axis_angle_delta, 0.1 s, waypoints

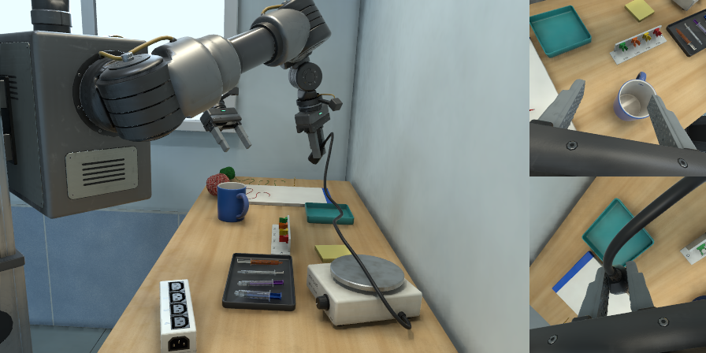R 684 -122 197, 25 -11 -96, -95 -21 -23, 21. L 560 77 198, 2 -71 -71, -100 -3 0, 76. Base. Camera -258 -818 407, 70 67 -24, 70 -72 4

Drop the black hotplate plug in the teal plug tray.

right position: 0.9 -0.2 -2.9; rotation: 0.35 0.29 -0.89 18.6; gripper: 0.1
left rotation: 0.63 0.76 0.14 0.4
base: 0.1 0.0 -0.1
